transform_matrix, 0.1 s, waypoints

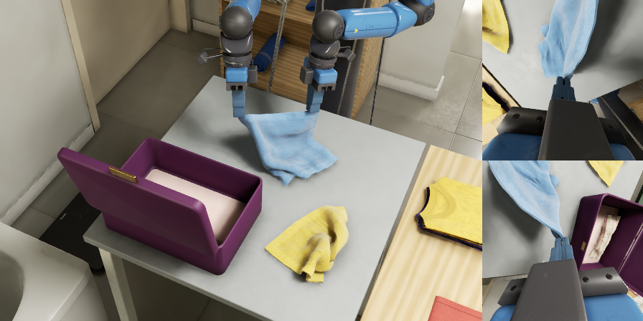R 485 -20 186, 27 19 -94, 85 40 33, 2. L 344 118 151, 21 2 -98, -63 -76 -15, 2. Base. Camera 1448 541 1225, -58 -34 -74, -50 87 0
right matrix: -0.444 0.854 0.272 0.485 0.895 0.405 0.190 -0.020 0.052 0.327 -0.943 0.186; gripper: 0.002
left matrix: 0.745 -0.634 0.210 0.344 -0.651 -0.759 0.017 0.118 0.149 -0.149 -0.978 0.151; gripper: 0.002
base: 0.000 0.000 0.000

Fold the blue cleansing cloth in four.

right matrix: -0.354 0.875 0.331 0.496 0.935 0.323 0.145 -0.037 0.020 0.361 -0.932 0.211; gripper: 0.003
left matrix: 0.602 -0.746 0.285 0.377 -0.781 -0.625 0.016 0.122 0.166 -0.232 -0.958 0.189; gripper: 0.003
